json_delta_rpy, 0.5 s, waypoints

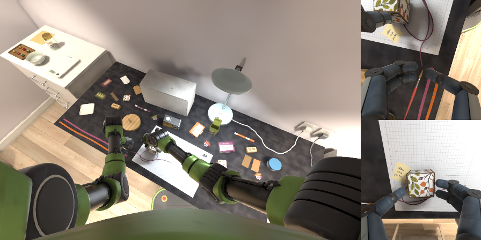R 417 167 58, 0 0 -100, -39 -92 0, 57, tips 0 -38 138, 12 36 139, -12 36 138. L 401 312 67, 1 -21 -98, -92 38 -9, 14, tips 0 16 129, 12 -15 131, -12 -15 131. Base. Head 0 62. Camera 98 2 1015, 47 0 -88, 0 -100 0

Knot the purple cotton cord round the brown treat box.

{"right": {"position": {"x": -17.5, "y": -19.1, "z": 16.1}, "rotation": {"roll": -0.9, "pitch": -0.8, "yaw": 26.5}, "grip": 0.16, "thumb": {"thumb_x": 0.0, "thumb_y": 20.0, "thumb_z": -7.8}, "index": {"index_x": 0.0, "index_y": -17.6, "index_z": -7.9}, "middle": {"middle_x": 0.0, "middle_y": -18.4, "middle_z": -7.6}}, "left": {"position": {"x": -1.3, "y": -6.9, "z": -11.0}, "rotation": {"roll": 3.5, "pitch": -1.0, "yaw": 2.6}, "thumb": {"thumb_x": 0.0, "thumb_y": -0.4, "thumb_z": 0.4}, "index": {"index_x": 0.0, "index_y": 0.2, "index_z": 0.1}, "middle": {"middle_x": 0.0, "middle_y": 0.5, "middle_z": 0.0}}, "base": {"forward": 0.0, "left": -0.1, "turn_left": 0.0}}
